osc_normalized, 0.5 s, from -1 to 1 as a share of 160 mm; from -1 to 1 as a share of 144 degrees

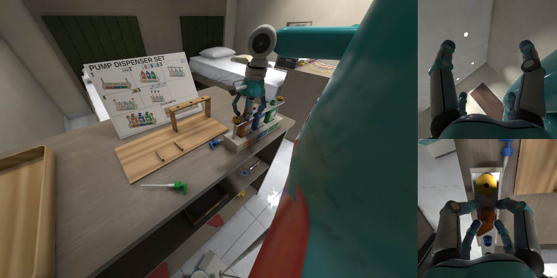R 290 -492 916, 0 -1 -100, 49 -87 1, 43, tips 0 -28 123, 28 0 123, 0 28 123, -28 0 123. L 228 105 1460, -71 -41 57, -59 79 -17, 126, tips 0 73 123, 73 0 123, 0 -73 123, -73 0 123. Base. Head -52 41. Camera 128 -66 1178, 47 -59 -66, -78 -62 0

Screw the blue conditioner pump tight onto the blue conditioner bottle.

[0.002, 0.003, 0.188, 0.000, 0.000, -0.155, 0.37, 0.000, 0.016, -0.001, -0.011, 0.000, 0.004, 0.000, -0.013, 0.000, 0.018, 0.000, 0.004, 0.000, 0.000, 0.000, 0.000, 0.000, 0.000, -1.00, 0.000, 0.000, 0.000, 0.000, 0.000, 0.000, 0.000, 0.000, 0.000, 0.000, 0.000, 0.000, 0.000, 0.000, 0.000, 0.000, 0.000]
